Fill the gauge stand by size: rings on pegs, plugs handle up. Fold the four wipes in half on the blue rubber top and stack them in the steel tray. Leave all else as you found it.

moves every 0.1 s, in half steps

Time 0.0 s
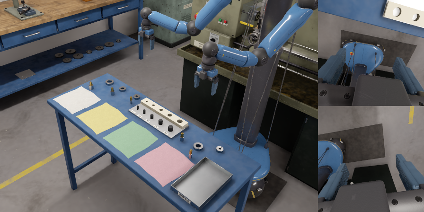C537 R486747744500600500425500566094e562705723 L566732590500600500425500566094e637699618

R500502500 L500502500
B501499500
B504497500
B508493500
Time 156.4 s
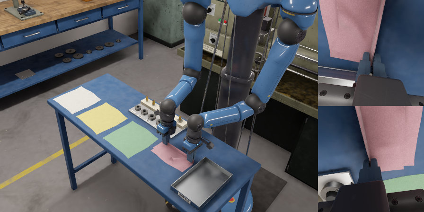C537 R516786548500600500429500429002e555724625 L546786518500600500571500571009e623722556

hold
hold
R501500504500500500540 L501498504500500500536
R501498504500500500540
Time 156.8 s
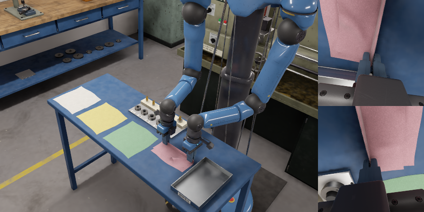C537 R516786548500600500429500429002e555724625 L546786518500600500571500571009e623722556

R501498504500500500540 L501498504
R503500503500500500540 L501496504
R501500502500500500528
hold
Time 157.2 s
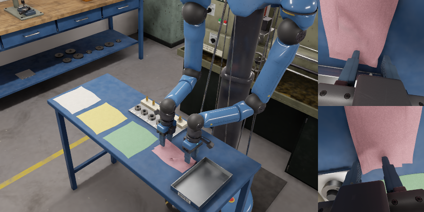C537 R516785547500600501429501429044e555724625 L546785518500600500571500571045e623722556

hold
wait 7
R502506506 L502506506
R502510506 L502510506
R503512503 L502512506
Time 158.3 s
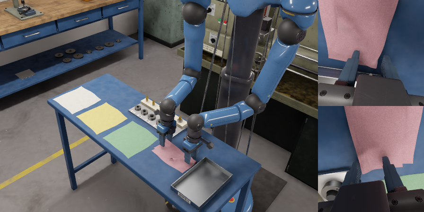C537 R516786548500600501429501429044e555724625 L546786519500600500571500571045e623722556

R503510503 L502510506
R503508503 L502508506
L502506506
R501506504 L502504506
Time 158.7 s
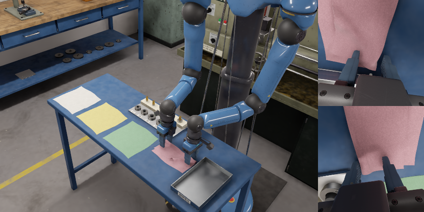C537 R516787548500600501429501429044e555724625 L546788519500600500571500571045e623722556

hold
L503502503
R503502503498500501494 L503502503500500500494
L501502504
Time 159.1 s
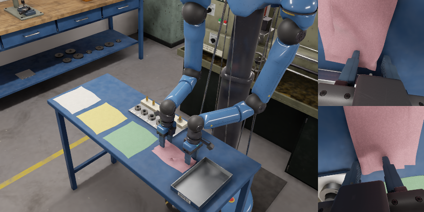C537 R516788548500600500429500429044e555724626 L546788519500600500571500571045e623722556

hold
hold
hold
hold
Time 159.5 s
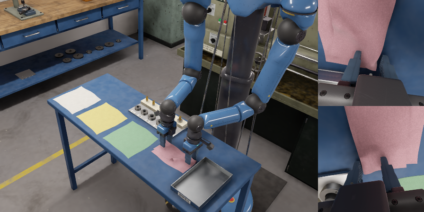C537 R516788548500600500429500429038e555724626 L546788519500600500571500571039e623722556

R503504503500500500494 L500502503500502500494
hold
hold
R501502504500500500494 L501500504497500500493
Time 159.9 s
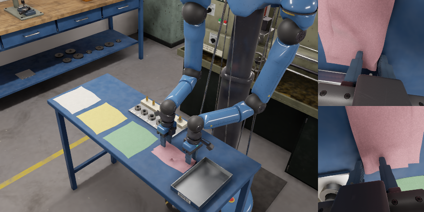C537 R516788548500600500429500429026e555724626 L546788519500600500571500570026e623722556

hold
L501502504500500500500
hold
hold
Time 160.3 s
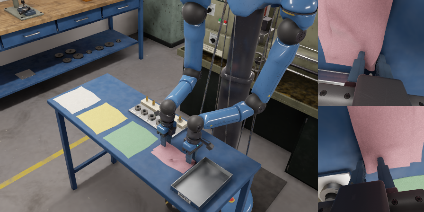C537 R516788548500600500429500429026e555724626 L546788519500600500571500570026e623722556

R501504502500500500494 L503500503500500500494
hold
hold
hold
R501502504500500500493 L501502504500500500494
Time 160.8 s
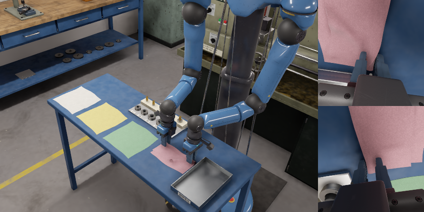C537 R516788548500600500429500429020e555724626 L546788519500600500571500570020e623722556

hold
hold
R503504503
R503504503500500500493 L501500504500500500493
R503504503500500500493 L501500504500500500493
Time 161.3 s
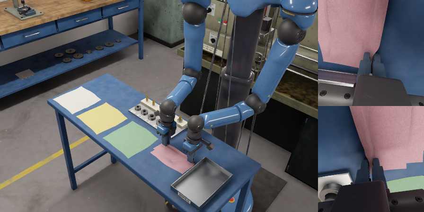C537 R516788548500600500429500429009e555724626 L546788519500600500571500570003e623722556

R503502503499500498495 L501502504500500500495
R503502503499500498495
R501504504
hold
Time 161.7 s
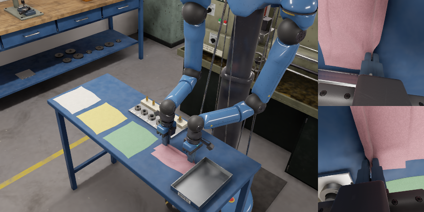C537 R516788548501600500429500429008e555724626 L546788519500600500571500571002e623722556

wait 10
R503506503
hold
hold
hold
R500500503 L500496503
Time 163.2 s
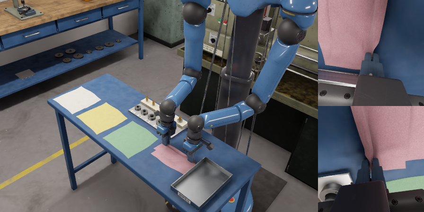C537 R516788548501600500429500429008e555724626 L546788519500600500571500571002e623722556

R498494501 L498490501
R497482497 L495480497
R495470494 L492470494
R491462492 L491462492
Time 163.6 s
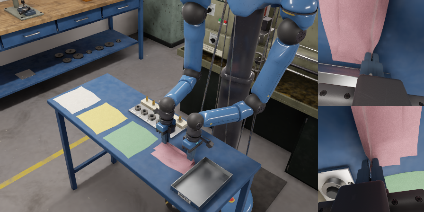C537 R515782546501600500429500429008e555725624 L545782517499600500571500570002e622722555

R489458491 L491456492
R491456487 L492454488
R494458484 L494456487
R497460479500496503500 L500458484497496500500
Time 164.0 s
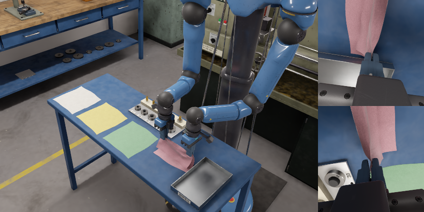C537 R513772542500600500430500429008e552725620 L543772514499600500571500571002e619721554

R499464474500490503500 L508464485497490500500
R501470467498480501500 L519470489498480501500
R503476460497472503500 L525474492497472503500
R506480455495470504500 L530478492495470504500
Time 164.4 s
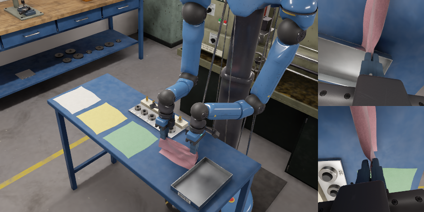C537 R513765534498600498443497418008e549725613 L547765511498600498558503582002e621721553

R509480452495470504500 L532480491495470504500
R512482450497470505500 L533484490498470504500
R515484447497470505500 L532484488498470504500
R519486443498468504500 L534486487497468505500
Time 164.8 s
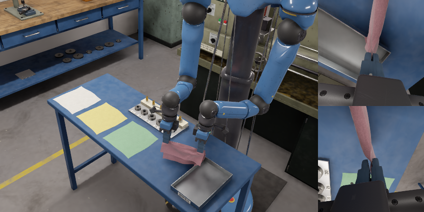C537 R515760522495600495464494407007e546725605 L554760507495600495537507593002e627723555

R521486442498468504500 L534486484497468505500
R524488442497470505500 L532490485498470504500
R525492441497470505500 L532492485498470504500
R524494442498470504500 L531494489500470503500
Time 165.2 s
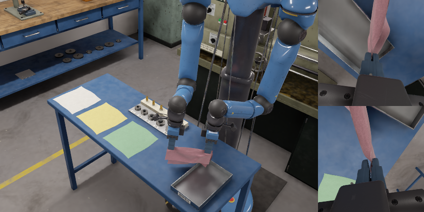C537 R520758508493599493487492401007e545723595 L562758503493599492513509599002e632724557

R525496446501470502500 L526496490501470502500
R528498447501470502500 L526498490501470502500
R528498444501470502500 L525500489501470502500
R531498444501470502500 L524500487501470502500
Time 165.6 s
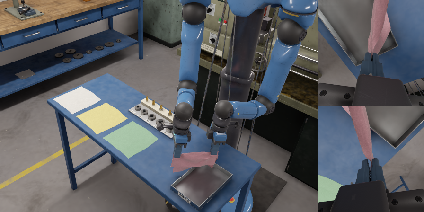C537 R526757495493600493511493401007e544720583 L567757500493599492489507599002e635724557

R534498441501468502500 L525500486501470502500
R537500442501468504500 L525502486501468502500
R538498440500470503500 L524504485501468502500
R540494439500470503500 L522502483501470502500
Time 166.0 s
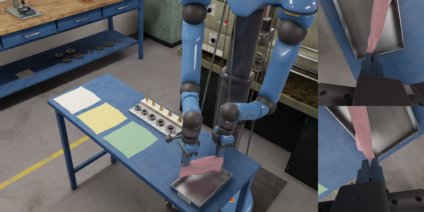C537 R534756481493599492534495406007e546715572 L573757496494599492466505594002e636725557

R538492437498470504500 L521502484503470503500
R540488436497470503500 L520502483503470503500
R541482435496470501500 L520504483501470502500
R543476433493470504500 L517504483501470502500
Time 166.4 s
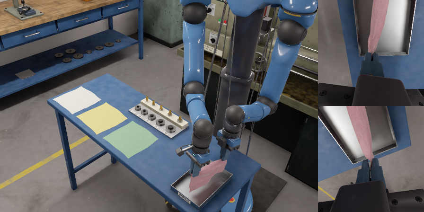C537 R543756467493599492555497417007e549708560 L577757491494599492445503583002e637725557

R542470432490472504500 L515502481500472503500
R537462436489476502500 L512502484500476503500
R531456441487480501500 L511502488501480502500
R523452451484486500500 L508502493500486500500
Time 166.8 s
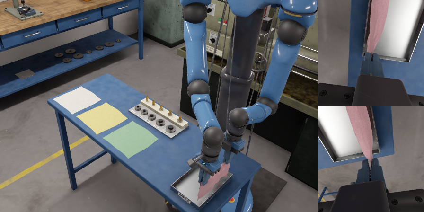C537 R550757458493600493569500428007e553699550 L580757487493599492431501572002e637724556

R514448458482492500500 L503502497500492500500
L501502502500496500500
hold
R503444470
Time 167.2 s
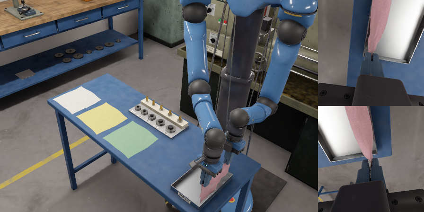C537 R551757457493599493571500429007e554698549 L580757487494599492429501570002e637724555

hold
hold
hold
hold
R502438466
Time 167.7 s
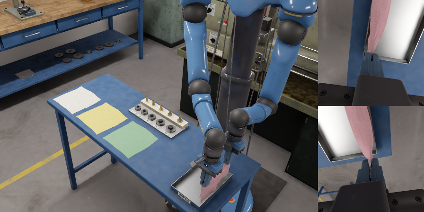C537 R551757457493599493571500429007e554698548 L580757487494599492429501570002e637724555

hold
hold
R502440469
hold
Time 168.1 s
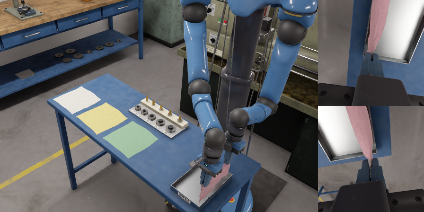C537 R551757457493600493571500429007e554697548 L580757487494599492429501571002e637724555

hold
hold
hold
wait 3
R505446469 L501506504
